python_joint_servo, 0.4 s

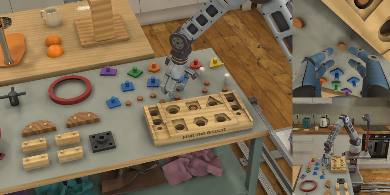R joints 49 29 112 -2 28 -84, 654 -418 37, 11 -14 -98, 80 60 0, 38, tips 18 -27 146, 18 27 146, -18 27 146, -18 -27 146. Torso joints 383. Base. Camera 1068 931 1126, -17 -76 -62, -97 26 -5
arm.servo_j([0.850, 0.513, 1.955, -0.032, 0.496, -1.463])
arm.gripper.move(0.038)
arm.move_thumb(0.018, -0.027, 0.146)
arm.move_index(0.018, 0.027, 0.146)
arm.move_middle(-0.018, 0.027, 0.146)
arm.move_ring(-0.018, -0.027, 0.146)
torso.move(0.383)
base.move(0.000, 0.000, 0.000)

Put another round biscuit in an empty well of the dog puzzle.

arm.servo_j([0.847, 0.537, 1.964, -0.035, 0.462, -1.457])
arm.gripper.move(0.020)
arm.move_thumb(0.018, -0.016, 0.146)
arm.move_index(0.018, 0.017, 0.146)
arm.move_middle(-0.018, 0.018, 0.146)
arm.move_ring(-0.018, -0.018, 0.146)
